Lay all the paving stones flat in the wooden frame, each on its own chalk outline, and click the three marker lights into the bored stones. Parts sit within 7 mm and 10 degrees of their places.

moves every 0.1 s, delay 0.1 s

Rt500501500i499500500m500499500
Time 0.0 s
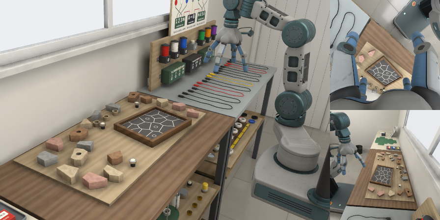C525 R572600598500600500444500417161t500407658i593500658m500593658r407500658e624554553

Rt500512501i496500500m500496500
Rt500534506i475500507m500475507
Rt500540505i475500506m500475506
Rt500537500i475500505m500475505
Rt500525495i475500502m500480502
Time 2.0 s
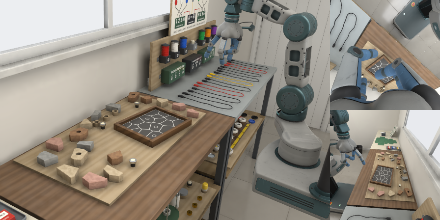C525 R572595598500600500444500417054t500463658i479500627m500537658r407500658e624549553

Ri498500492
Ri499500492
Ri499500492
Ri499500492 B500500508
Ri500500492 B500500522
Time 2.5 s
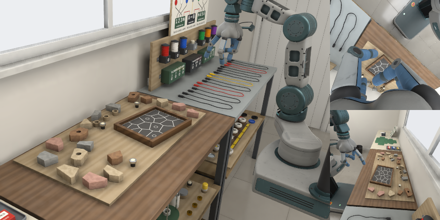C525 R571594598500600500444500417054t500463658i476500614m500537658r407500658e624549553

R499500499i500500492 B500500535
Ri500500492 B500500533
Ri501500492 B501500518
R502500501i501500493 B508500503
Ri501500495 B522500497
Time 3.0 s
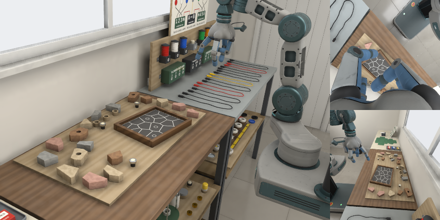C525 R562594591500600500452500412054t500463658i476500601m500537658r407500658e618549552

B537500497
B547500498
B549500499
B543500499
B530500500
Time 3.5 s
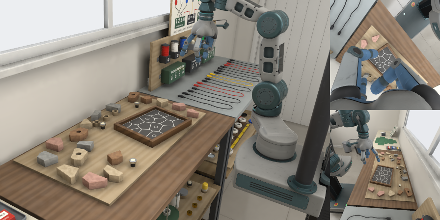C525 R543595603500600500451500413054t500463658i477500599m500537658r407500658e602549561

B513500500
hold
hold
hold
hold
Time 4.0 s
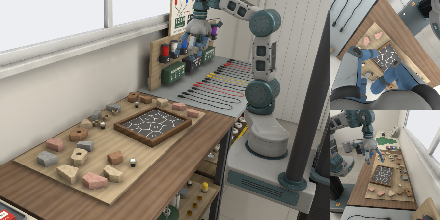C525 R539595605500600500451500413054t500463658i477500599m500537658r407500658e596549565

hold
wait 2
Rr501500499
Rr507500502
Rr525500507
Rr525500506
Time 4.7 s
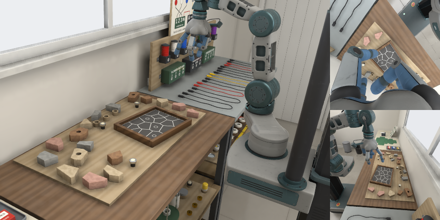C525 R539595605500600500451500413054t500463658i477500599m500537658r411500658e596549565

Rr525500505
Rr525500502
Rr525500500
Rr525500499
Rr525500497
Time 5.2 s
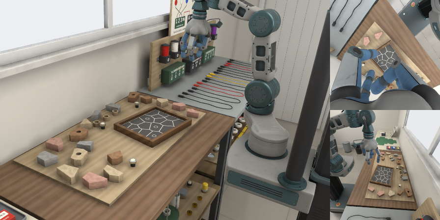C525 R539595605500600500451500413054t500463658i477500599m500537658r447500665e596549565

Rr524500495
Rr524500493
Rr523500491
R500500500500501500500r522500490
R498503502500505500500r521500488
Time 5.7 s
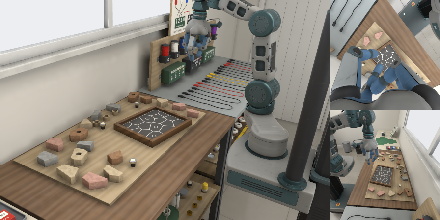C525 R539595605500600500451500413054t500463658i477500599m500537658r483500658e596549565

R495508504500511500500r520500487
R491515507499522499500r518500486
R488521510499532499500r513500488
R486524511499536499500r508500490
R486523512499536499500r506500491e483506511
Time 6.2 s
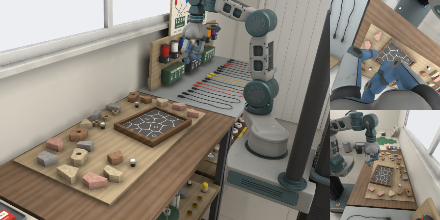C525 R535602608501600499423500437054t500463658i477500599m500537658r511500639e590550567

R485524513499537500500i499500500r506500491e481515518
R484527514500540500500r505500491e477524519
R483529514499541500500
R481528515499542500500
R481528517499542500500
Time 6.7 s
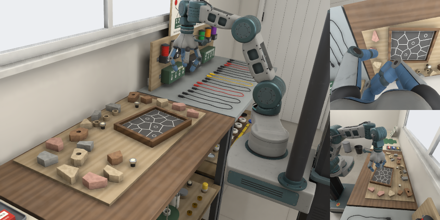C525 R526616616500600496400500504054t500463658i477500597m500537658r515500630e577562577

R481528518499542501500
R479528519499542501500
R479528520499542501500
R477528521499542501500
R476528522500542501500
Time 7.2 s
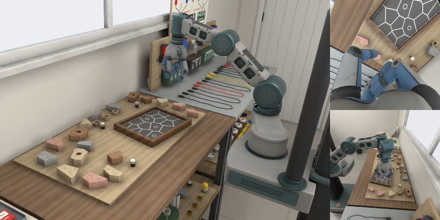C525 R517629625496600495427500568054t500463658i477500597m500537658r515500630e564575584

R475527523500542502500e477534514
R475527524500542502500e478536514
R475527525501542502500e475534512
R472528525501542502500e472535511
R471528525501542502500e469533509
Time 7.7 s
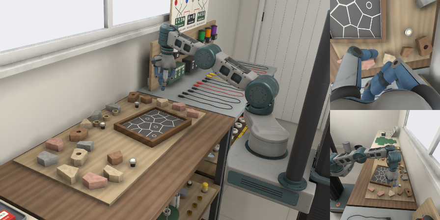C525 R502645638491600500504501600054t500463658i477500597m500537658r515500630e546597593

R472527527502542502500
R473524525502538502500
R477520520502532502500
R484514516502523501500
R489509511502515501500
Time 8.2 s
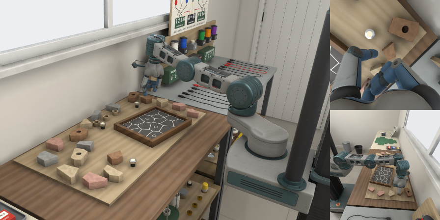C525 R490658650492599506563500577054t500463658i477500597m500537658r515500630e533608595

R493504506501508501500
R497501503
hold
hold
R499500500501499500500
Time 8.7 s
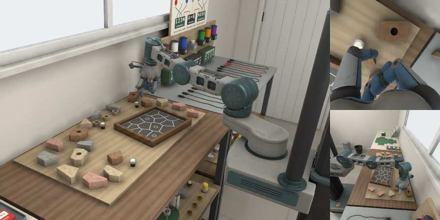C525 R487660653492599508574500567054t500463658i477500597m500537658r515500630e530611595

R500500498500495500500
R500499496499488499500
R501499493499478498500
R500500490498469498500
R500500487498464497500
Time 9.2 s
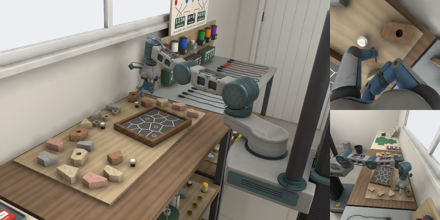C525 R487660651492600506556499583054t500463658i477500597m500537658r515500630e531611595

R501500487499461496500
R501500486499460496500
R501500486499461496500
R500500488500466496500
R500500489500472497500
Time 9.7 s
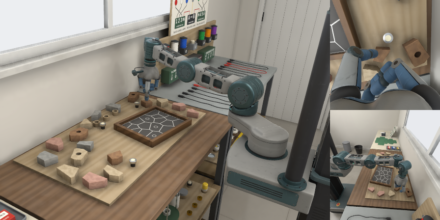C525 R487660644497600500489499599054t500463658i477500597m500537658r515500630e535606594

R500499493500481498500
R500499496500489499500
R500500498500495500500
hold
hold
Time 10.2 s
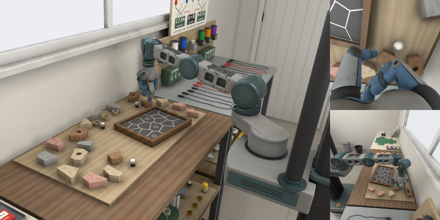C525 R487660641500600501464499593054t500463658i477500597m500537658r515500630e536604593

hold
R500504500
R501508500
R501512500
R501512500
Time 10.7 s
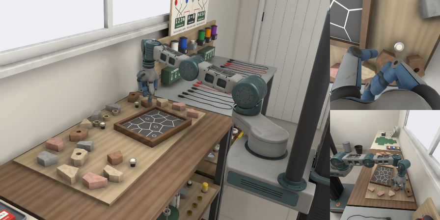C525 R487663641500600500464500593054t500463658i477500597m500537658r515500630e536607593

R500510500499500500500
R500506500
R500503500
R500501500
hold
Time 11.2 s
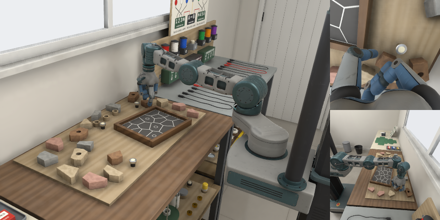C525 R487666641500600499464501593054t500463658i477500597m500537658r515500630e536611594

hold
Rt500513499m500488500
hold
Rt500510500m500488500
hold
Rt500503500m500492499
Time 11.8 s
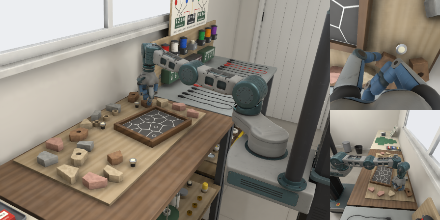C525 R487666641500600499464500593034t500474657i477500597m500527658r515500630e536611594

Rt500504499m500488497
Rt500506498m500485495
Rt500507497m500483493
Rt500509496m500481491
Rt500510496m500481491
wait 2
R500493500
R500485500500499500500
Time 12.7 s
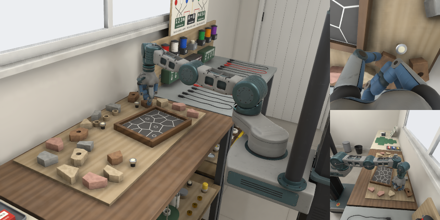C525 R487666641500600499464501593031t500474658i477500597m500524659r515500630e536610594

R501476498501495500500
R502473495500488500500
R503477491500477500500
R505485487500467500500
R506492484500460500500
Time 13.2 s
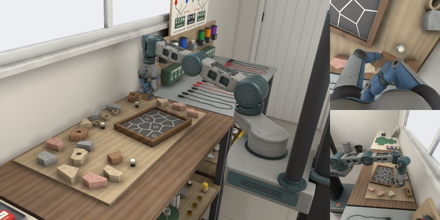C525 R488655638500600500442500581031t500474658i477500597m500524659r515500630e539600592

R507497484500457500500
R507499483500457500500
R507500483499457500500
R507499483499457500500
R506500484500456500500
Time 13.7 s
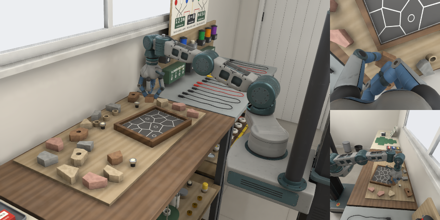C525 R492654629500600500401500516031t500474658i477500597m500524659r515500630e549597590

R506499483500456500500
R507499483500457500500
R507499484500457500500
R506499484500457499500
R506499483500457499500
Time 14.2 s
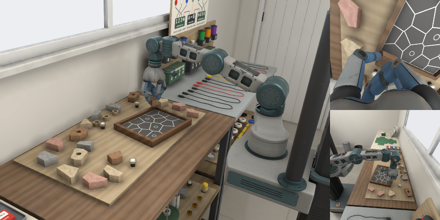C525 R495654620500600500420500440031t500474658i477500597m500524659r515500630e558595586

R506500483500457500500e510476490
R507500483500456500500e511474490
R507500483500456500500e509487491
R507503483500457500500e509497492
R507503484500458500500e510497490
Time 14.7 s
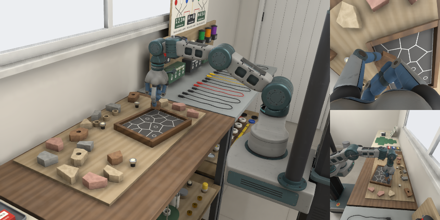C525 R498655611500600500488500401031t500474658i477500597m500524659r515500630e564588581

R506505485500463500500
R504506488500469500500
R502505492500479500500
R502503495499487499500
hold
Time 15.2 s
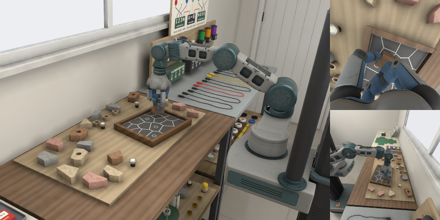C525 R501657605500600500544500410031t500474658i477500597m500524659r515500630e567586577

R500500500500498500500
hold
hold
R500500500
R500501500
R500502499500501500500
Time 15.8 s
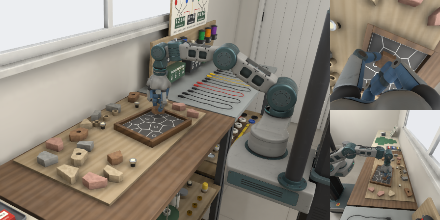C525 R501658605500600500546500411031t500474658i477500597m500524659r515500630e567586577

R500504499
R500505499
R500505500
R500505500
R500505500
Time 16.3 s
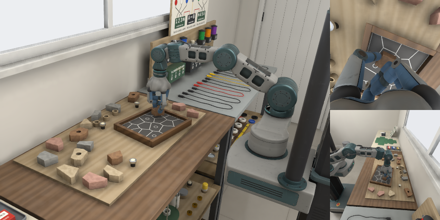C525 R501660604500600500545500411031t500474658i477500597m500524659r515500630e567587577

R500505500
R500505500
R500505500
hold
hold
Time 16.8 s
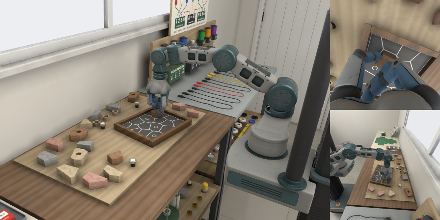C525 R501662604500600500545500411031t500474658i477500597m500524659r515500630e567588577

Rt500487500m500512501
Rt500481498m500510498
Rt500483496
R500500500t500484499m500512499
Rt500496501
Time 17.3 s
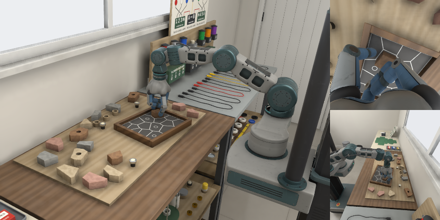C525 R501663604500600500545500411057t500457655i477500597m500533657r515500630e567588577

Rt500501502
Rt500505501
hold
hold
hold
R500494500
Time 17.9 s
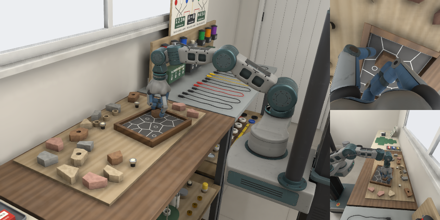C525 R501663604500600500545500411066t500456657i477500597m500541657r515500630e567588577

R500487499500501500500
R500482497501505500500e500496496
R499481494501512499500
R498484489500523497500
R496488485500533496500
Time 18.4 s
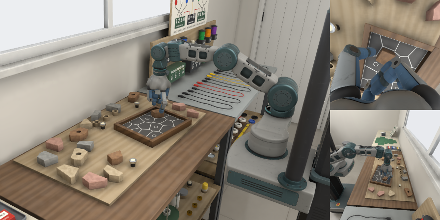C525 R501655603501600501533500406066t500456657i477500597m500541657r515500630e566585575

R495494483499540495500
R493498482498542494500
R491501486497543494500
R488501487497542495500
R485501488496543496500
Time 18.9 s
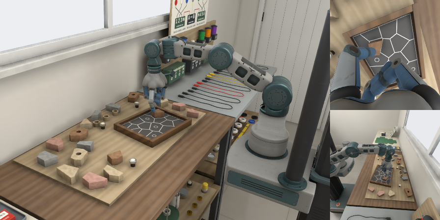C525 R498653595508600496468498405066t500457657i477500597m500541657r515500630e561584577

R482500490495544497500
R477500494494544498500
R473500496494544498500
R468500499494544499500
R463500502494544500500
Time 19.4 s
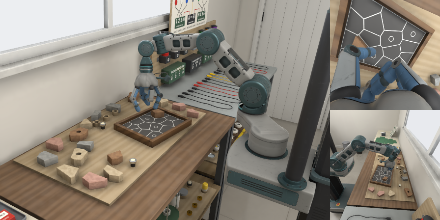C525 R487653590505598481410496456066t500457657i477500597m500541657r515500630e548573581

R459500506494544501500
R455501508495544502500
R451502511495544502500
R447502513496544503500
R444505514496544505500
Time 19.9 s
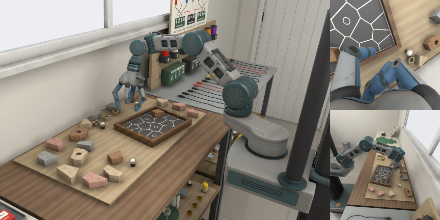C525 R464653592484596475406494535066t500457657i477500597m500541657r515500630e535576581

R442508514497544505500
R447509515498539505500
R454511513500532505500
R467509510501523504500
R480507507501515503500
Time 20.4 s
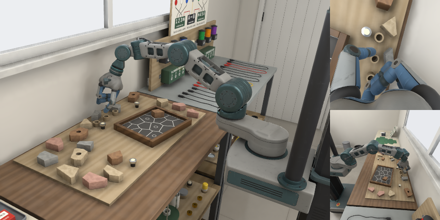C525 R435658599464593488453493588066t500457657i477500597m500541657r515500630e522586577

R490504505
R497501503501503501500
hold
R500500500500500500500
hold
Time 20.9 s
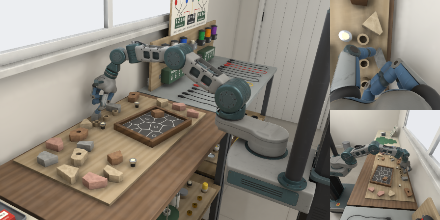C525 R430659600460592494466491594066t500457657i477500597m500541657r515500630e519588575

R500500501
hold
hold
R500505500
R500511501500501500500
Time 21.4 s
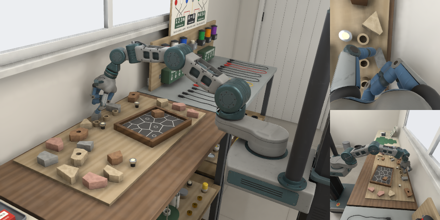C525 R430660601460592494466491594066t500457657i477500597m500541657r515500630e519589575

R500515500
R501516500500501500500
R500513500
R500508501e501504502
R500504500e501503502
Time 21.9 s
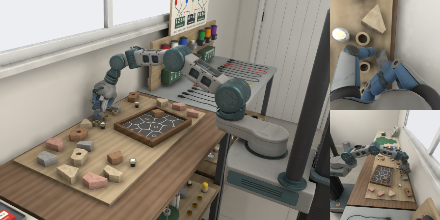C525 R430667601460592495467491594066t500457657i477500597m500541657r515500630e518591575

Re501501501
hold
hold
Rt500509500m500491500
Rt500511500m500489500
hold
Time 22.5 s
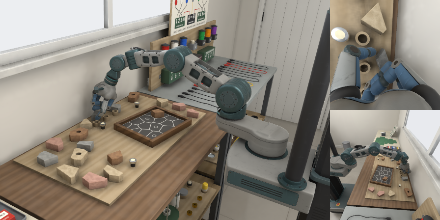C525 R430667601460592495467491594057t500461657i477500597m500537658r515500630e519591575

Rm500494500
Rt500504500m500492499
Rt500505499m500490498
Rt500507499m500488497
Rt500509498m500486495
Rt500510497m500485494
Rt500512496m500485493
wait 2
R500493501
R501485501501501500500
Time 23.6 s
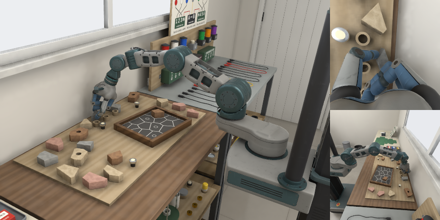C525 R430667601460592494467491594047t500467658i477500597m500533658r515500630e519591575

R506476501501505500500
R514472500500511500500
R528472502499521500500
R541477504500531500500
R549484504500537500500
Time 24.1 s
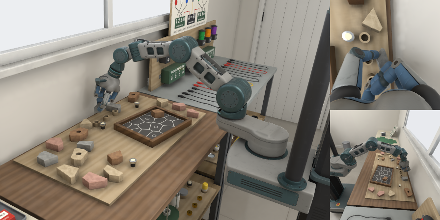C525 R436656602460592501484491598047t500467658i477500597m500533658r515500630e525577572

R552490504500540499500
R553496505500541499500
R552499505500541499500
R552500505500542499500e516486484
R551500505500542499500
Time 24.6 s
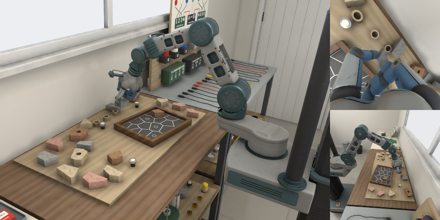C525 R466651605472591529559492581047t500467658i477500597m500533658r515500630e542557558

R551501506500542499500
R550502506500541499500
R550503507500541499500
R550504508500541499500
R543505506500536499500
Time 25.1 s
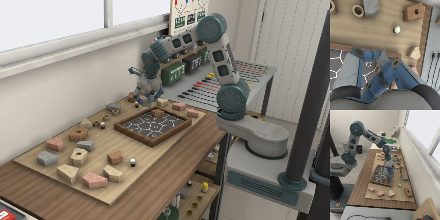C525 R491652609497592540596492526047t500467658i477500597m500533658r515500630e546554554

R535506505500529499500
R524505503500521499500
R515504502499513499500
R507502501
R502501501500502500500
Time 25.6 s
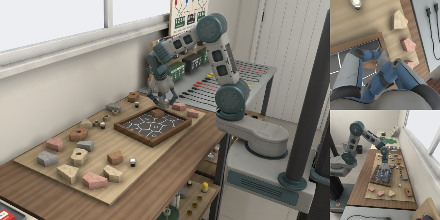C525 R509655611516592536597491478047t500467658i477500597m500533658r515500630e545554555

R500500500
hold
hold
R500501500
R499502500
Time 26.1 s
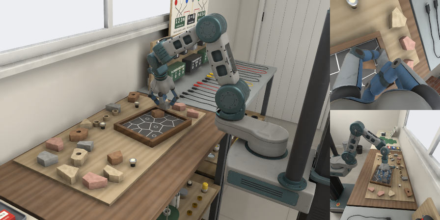C525 R509655611516592536597492478047t500467658i477500597m500533658r515500630e545555555

R499503500
R499504500
R500506500500501500500
R500506500
R500505500
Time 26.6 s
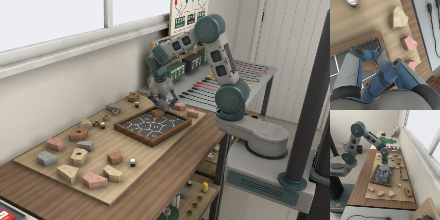C525 R509657611517592536597491477047t500467658i477500597m500533658r515500630e544555555

R500505500
R500505500
R500505500
R501505500
R501505500
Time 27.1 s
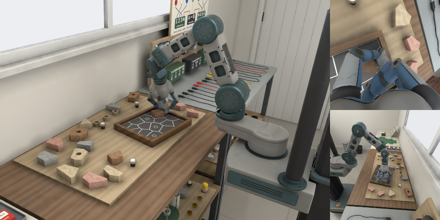C525 R509661611517592536597491477047t500467658i477500597m500533658r515500630e542556556

R500505500
R500505500
R500505500
R500505500
hold
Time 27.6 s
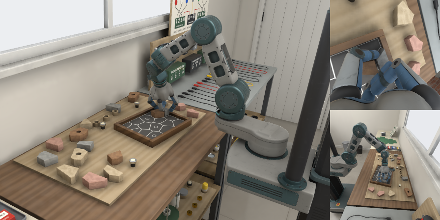C525 R509663611517592536597491477047t500467658i477500597m500533658r515500630e541557557

hold
hold
Rt500490500m500505500
Rt500483499m500509500
Rt500477498m500512500
R500501500t500492499m500507500
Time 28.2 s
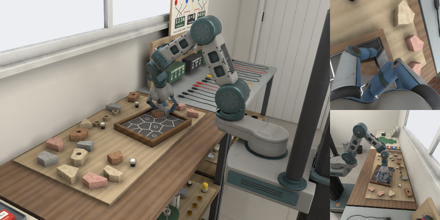C525 R509664611517592536597492477070t500451657i477500597m500540658r515500630e541557557

Rt500505501m500499500
Rt500511501
Rm500496500
Rt500504500
hold
